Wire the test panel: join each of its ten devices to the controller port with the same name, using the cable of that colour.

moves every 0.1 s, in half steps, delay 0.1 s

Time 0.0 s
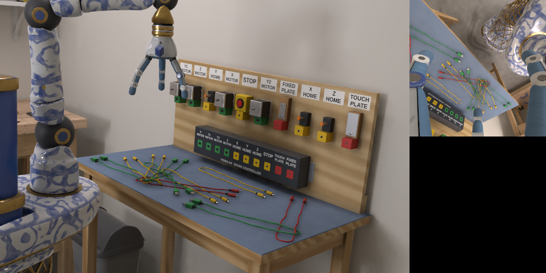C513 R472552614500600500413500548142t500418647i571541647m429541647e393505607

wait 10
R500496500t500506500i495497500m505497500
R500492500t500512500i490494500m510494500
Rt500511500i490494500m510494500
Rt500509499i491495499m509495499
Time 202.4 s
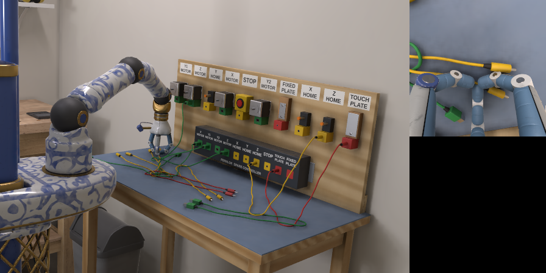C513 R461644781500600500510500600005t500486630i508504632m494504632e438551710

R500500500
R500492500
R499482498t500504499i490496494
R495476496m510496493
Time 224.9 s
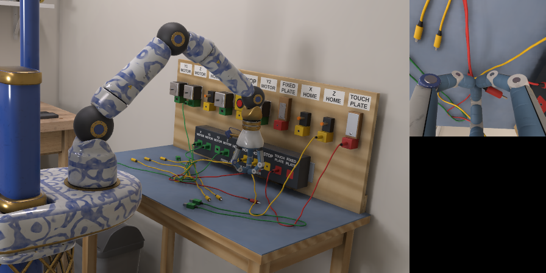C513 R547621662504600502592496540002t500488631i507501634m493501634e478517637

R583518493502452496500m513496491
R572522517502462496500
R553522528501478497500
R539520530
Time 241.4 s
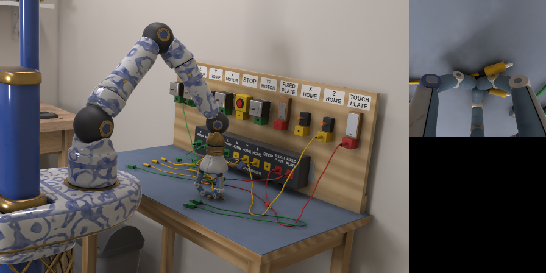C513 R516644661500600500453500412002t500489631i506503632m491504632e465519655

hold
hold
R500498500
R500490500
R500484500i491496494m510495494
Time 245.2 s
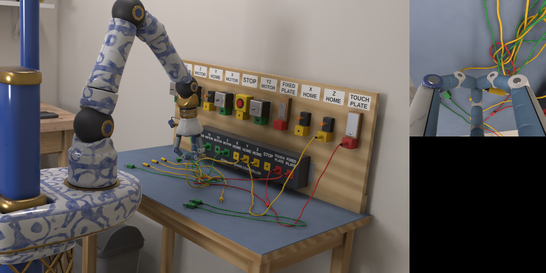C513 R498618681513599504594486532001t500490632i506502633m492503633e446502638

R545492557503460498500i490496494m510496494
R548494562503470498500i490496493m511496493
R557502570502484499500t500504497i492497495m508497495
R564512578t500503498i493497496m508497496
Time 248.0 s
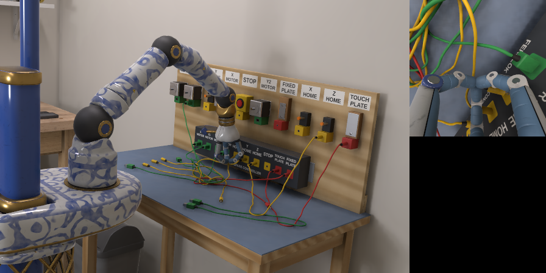C513 R531629717514599511577483562001t500489633i506501634m491502634e472528662

R498490508503484498500t500507495i490497492m511497492
R501488509502484496500t500508495i489496492m512496492
R501488509502486496500
R502492508503492498500
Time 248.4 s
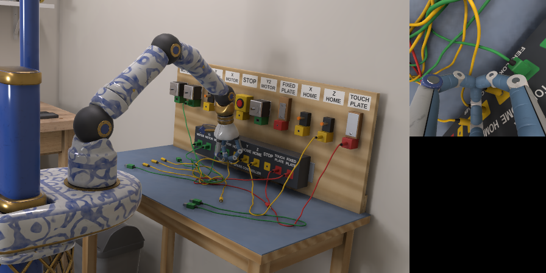C513 R530627719514598514569480570001t500489633i506500633m492502634e472527660

Rm512496491
hold
hold
R505500509t500514490i481492483m519492483
R507500512t500521482i473488470m527488470
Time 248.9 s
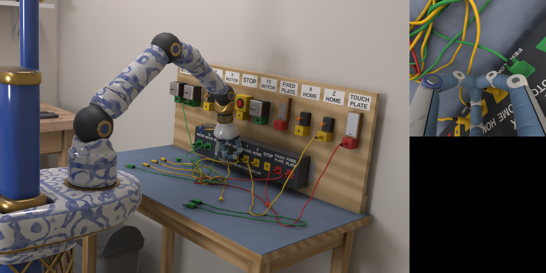C513 R530626719514598515567479571001t500489633i506500633m492501634e471526659

R508500514t500525477i470486462m531486462
R510502513
R513502513
R517504516
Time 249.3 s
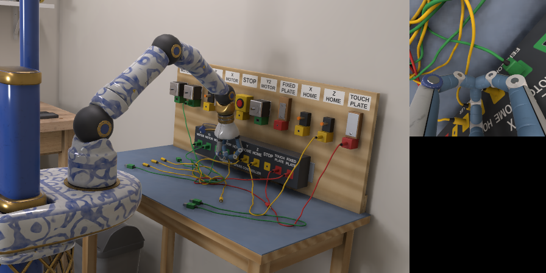C513 R531627720514598515567479571000t500489633i505500632m493500633e472527660

R519504519
R518500522i470488464
R518498522
R522496520
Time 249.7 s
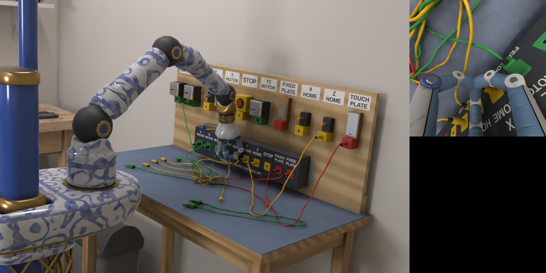C513 R531627721514598515567479571001t500488632i505497632m493499633e473529661

R523498519
R524502520
R523504521
R521504522
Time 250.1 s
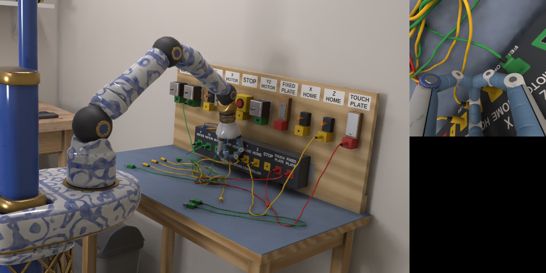C513 R532626721514598515567480572003t500487632i506495631m493498633e473529661

R515504517
R509502511
R504502507
R500502504
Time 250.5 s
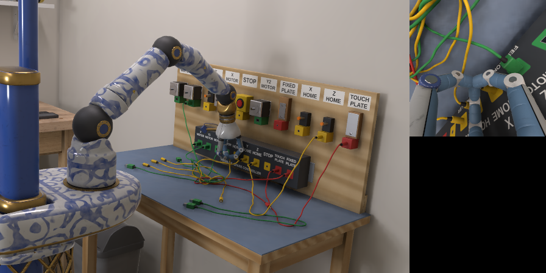C513 R532626721514598515567479571002t500487632i505495631m493498633e473528661

R502500503
Rm530488463
R504500507
hold
R503500505
R494500499
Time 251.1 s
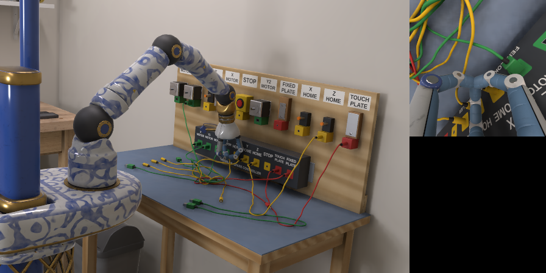C513 R531626720514598515567479571000t500489632i505497632m493500633e472527660

R488500491
R488500491m530486463
Rt500523479i472487466m529485465
Rt500523479i472486465m530484464
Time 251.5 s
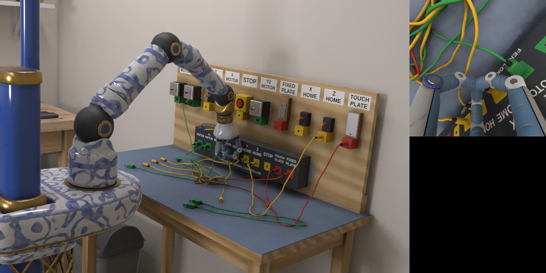C513 R530626720515598516567478571000t500491632i504500632m493502633e471525659

Rt500524478i471485463m531484462
hold
Rt500524477i471485462
Rm531483461
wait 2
Rt500522479i472485465m529484465
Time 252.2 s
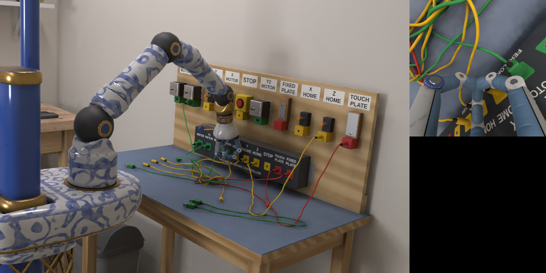C513 R530627719514598515567479571000t500492633i504501633m493503634e471525659

Rt500512488i484492481m519490480
Rt500498498i502502496m501500495
Rt500492500i511507500m493505499
Rt500491500i511508500m492505499
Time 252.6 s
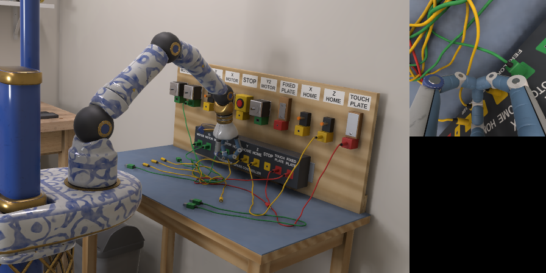C513 R530627719514598515567479571000t500491631i505501631m492505632e471525659

Rt500493501i511508501m492504500
Rt500498501i505504501m496502501
Ri501501501m499500501
Rt500501500m501499501
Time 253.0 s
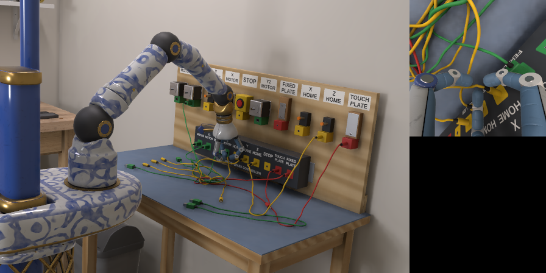C513 R529627719514598515567479571020t500483633i516509632m484509633e471525659

Ri498499500
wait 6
Rt500495500i504502500m496503500
Rt500489500i509505500m491505500
Rt500485501i514508501m487508501
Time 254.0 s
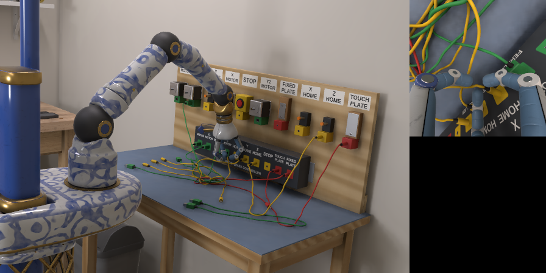C513 R529627719514598515567479571021t500481633i516509632m484509633e471525659

Rt500485505i516509507m484509507
Rt500483513i517509514m484509513
Rt500482513i519511514m483510512
Rt500481508i526516510m484509507
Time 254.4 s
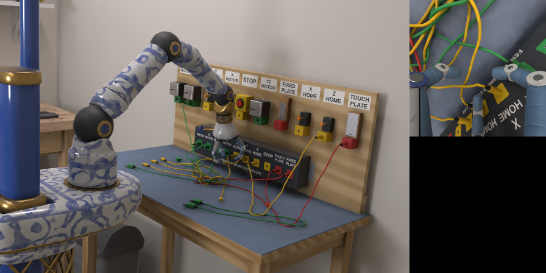C513 R529626719514598516567479571060t500461642i532516641m466520642e471525659

Rt500483502i530521502m481511502
Rt500483500i537526497m474513500
Rt500481499i543530491m464517497
Rt500481500i549533486m455521493
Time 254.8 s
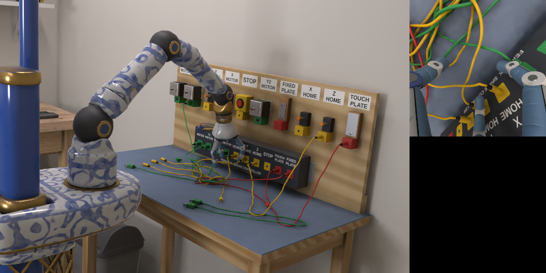C513 R529626718514598516566478572083t500442647i539520649m463527647e471524658

Rt500486501i554535481m448524487
Rt500491501i556534478m446520484
Rt500498500i544525485m459511488
R511506514t500516500i522510492m476500492
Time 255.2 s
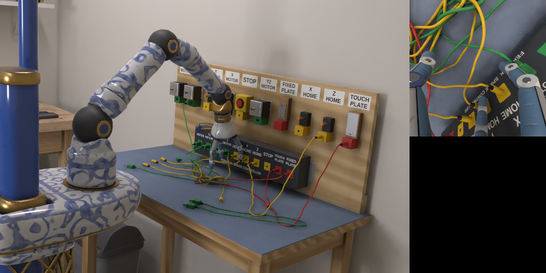C513 R528625717515598516566478572106t500421648i540526654m458537654e470524658

R511502514t500520499i520509492m480499492
Rt500518499i516509494m484499494
Rt500513499i513509497m489499496
Rt500511499i508507498m494497497
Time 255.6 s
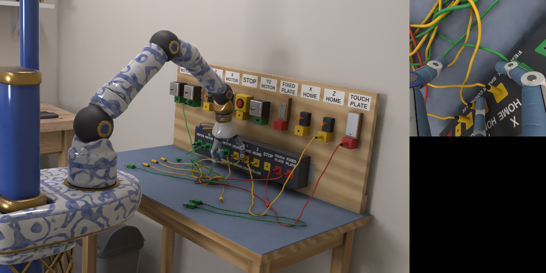C513 R529625718514598516566479572085t500441647i537519648m459530649e470524658

Rt500511500i504505499m499494499
Rt500510499i499503497m504492499
Rt500512494i494501491m508491493
Rt500512490i491500487m509492491
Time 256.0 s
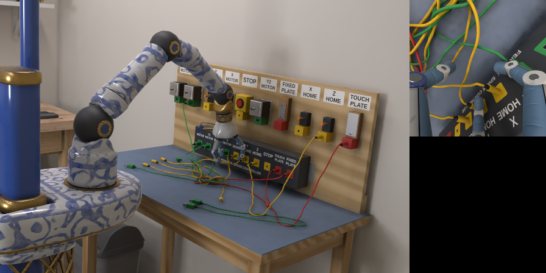C513 R529625719514598516566479572071t500455646i536516645m461524646e471525658

Rt500512487i491499489m510494487
Rt500511491i491497494m510494491
Ri491495498m510494494
Ri489494500m509495499
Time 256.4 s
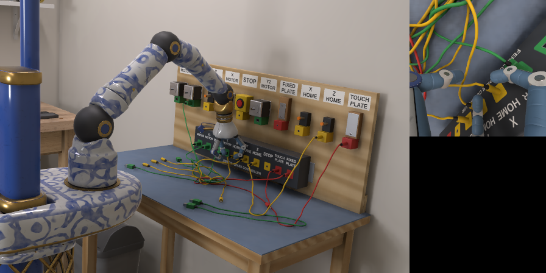C513 R529626719514598516567479571043t500470633i524514633m474515633e471525659

Rt500503500i494497500m510494500
Rt500503500i495497500m504497500
Rt500506500i497498500m505497500
Rt500506500
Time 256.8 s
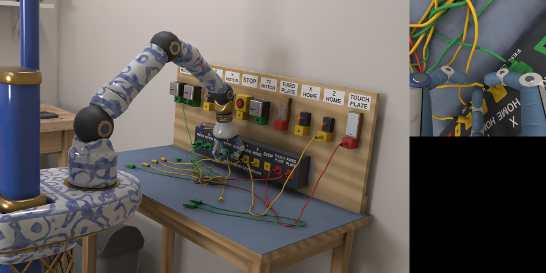C513 R529626719514598515567479571027t500474633i516509633m482510633e471525659

Rt500505500
Rt500504500
Rt500504500
Rt500503498i495497497m506497497
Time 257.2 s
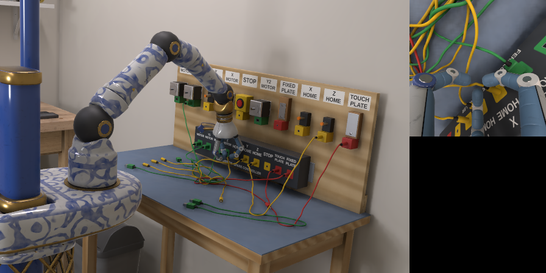C513 R529626719514598515567479571020t500481633i514508633m485509633e471525659

Rt500502500i500500499m501500500
Ri501500500 B500498500
Rm498501501 B500497500
Ri501501501 B501496500
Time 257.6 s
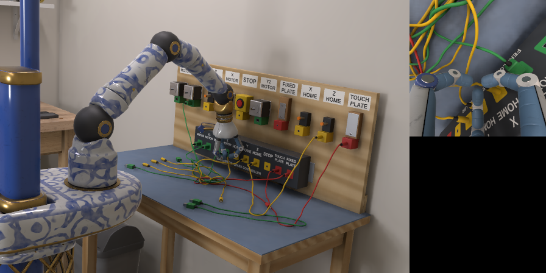C513 R529626719514598515567479571015t500483632i513507632m487508632e471525658

B501496500
B501496500
B500495500
B500495500
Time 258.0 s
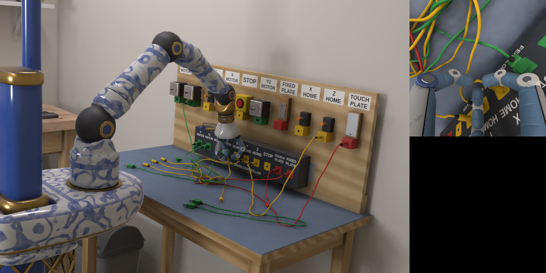C513 R531626718514598515567479571017t500483633i514508633m486508633e472525657

B501496500
B501496500
B500497500
B500497500
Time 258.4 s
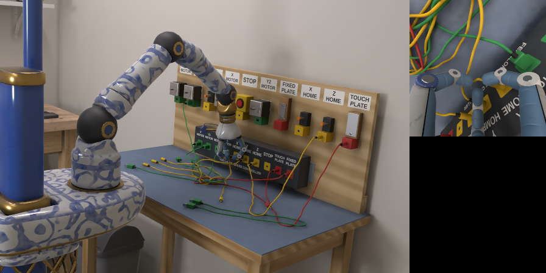C513 R532626717514598515567479571018t500483633i516507633m486508633e474525656

Ri497502499
Ri495502499
Ri494502498
hold
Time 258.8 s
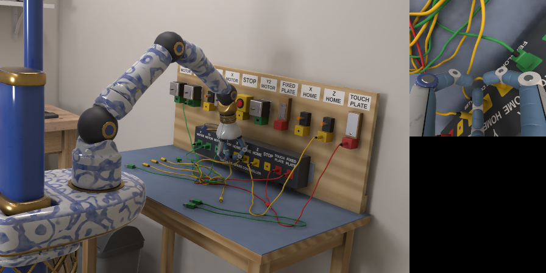C513 R532625716514598516567479571019t500483633i518507634m486508633e474525656

R503500498i493502498
hold
Ri492503497
hold
Ri492503497
hold
Ri491503497
R498494497500500500500i491503496
R492482491
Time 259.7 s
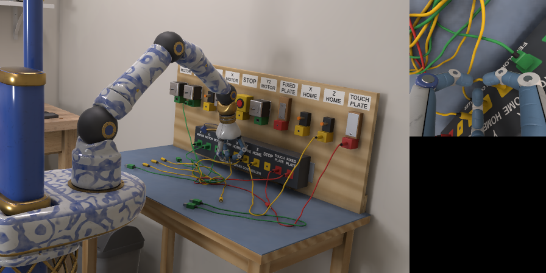C513 R532625716514598516567479572018t500483633i516508633m486508633e474525656

R484468482
R473458475i501498500
R460454466498494501500i505497502
R449456459498484501500i506498503
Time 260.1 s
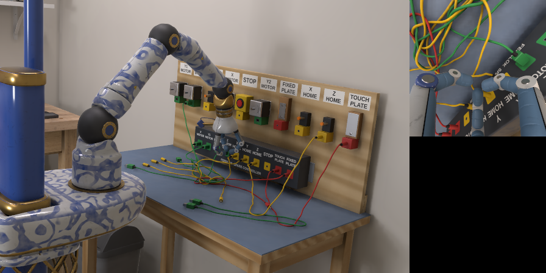C513 R527618712514598516566479572015t500483633i509510630m486508633e470519652

R435468467497472502500i504499502
R423482489495458503500
R416496512493448504500
R415502526491442505500
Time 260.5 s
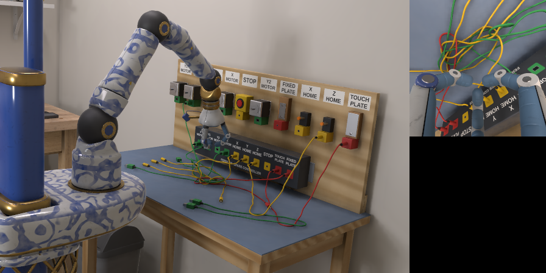C513 R512613708510598516546481587017t500483633i514508633m486508633e463510644

R417504533491438505500
R417506537490432504500
R417506537491430501500
R418508539491430501500
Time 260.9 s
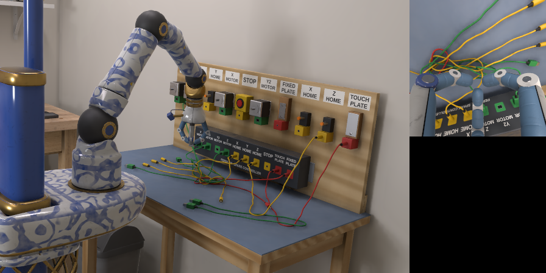C513 R494614715501599512501488599017t500483633i514508633m486508633e461510645

R419510536491430501500
R419514536492432498500
R422518537493436497500
R425524535495440496500
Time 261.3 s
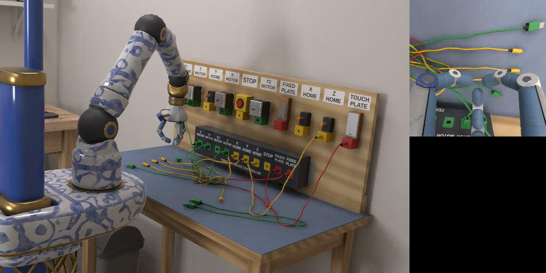C513 R478616722498600505457494590017t500483633i514508633m486508633e460513651

R435530528495446496500
R446534524495454496500
R459530518498466497500
R471524513500482500500
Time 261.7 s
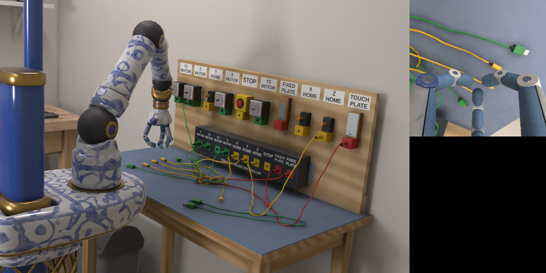C513 R463623729500600500422500563017t500483633i514508633m486508633e458518659

R483516506500494500500
R492506502
hold
hold
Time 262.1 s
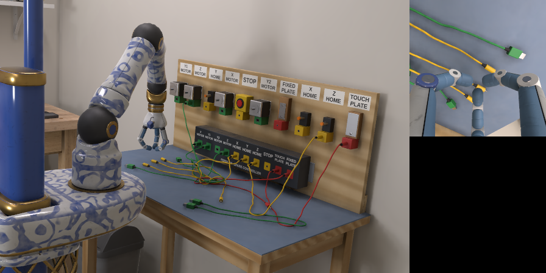C513 R460626730500600500419500559017t500483633i514508633m486508633e457520662

hold
R501512497
R500522496
R498532497
R498540497500502500500
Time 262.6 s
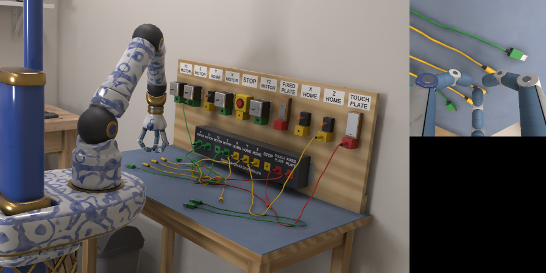C513 R460628730500600500419500559017t500483633i514508633m486508633e457520662

R500546496
R500548496
R500544496
R498536497
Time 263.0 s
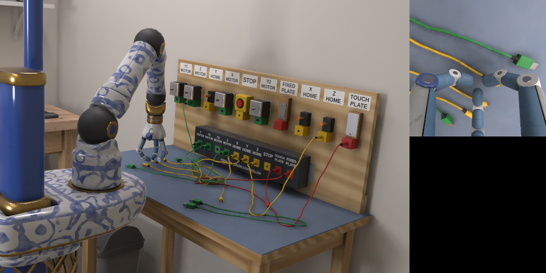C513 R460638729500600500420500560017t500483633i514508633m486508633e458524666

R499526498
R500520500
hold
hold
